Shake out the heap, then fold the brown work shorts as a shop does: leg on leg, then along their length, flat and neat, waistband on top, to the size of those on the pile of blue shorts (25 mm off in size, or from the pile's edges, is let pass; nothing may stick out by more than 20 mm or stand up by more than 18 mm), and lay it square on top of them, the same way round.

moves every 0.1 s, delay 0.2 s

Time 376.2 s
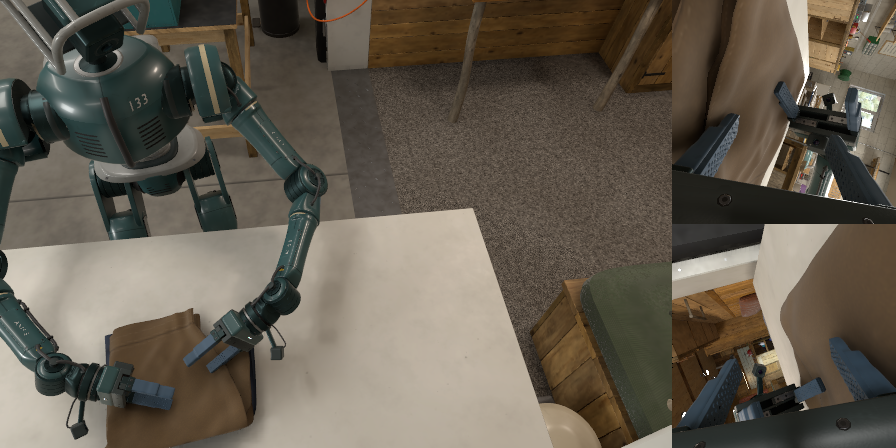C554 R420748325594533487468595505084e315720384 L431747342424532444474405480084e484731447

R472492500 L476491518
R473496500 L477496518
R480503500 L483503514
R491517500 L491516507
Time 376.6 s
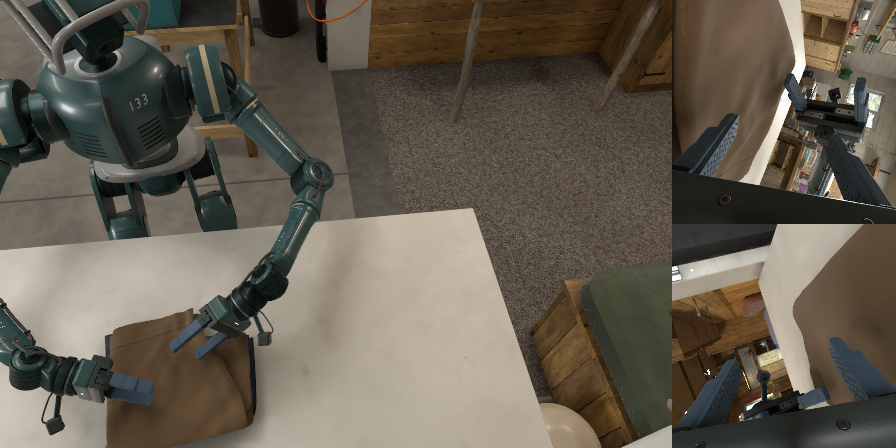C554 R411741325594533487468594505084e307717385 L424741347424533444474405480084e487729449

R499525499 L498523501
R501521499 L500520500
R500512500 L500512500
hold
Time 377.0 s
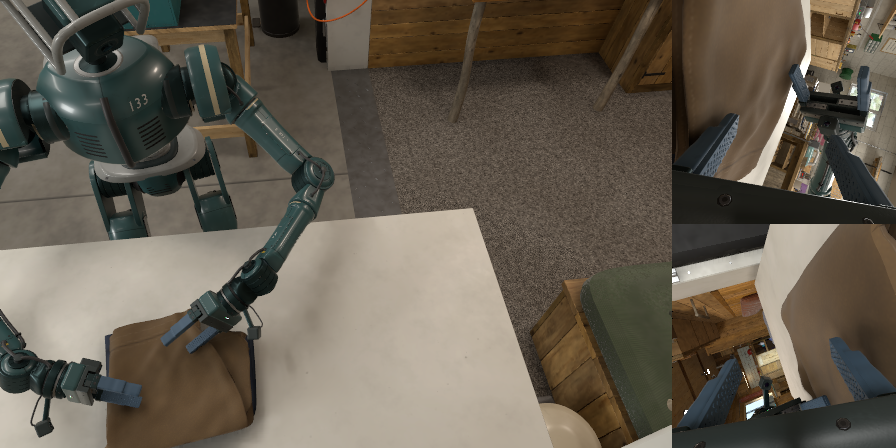C554 R406747325594533487468594505084e304721387 L420746351424533444474405480084e486732452

hold
hold
hold
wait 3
R499485501 L501489500
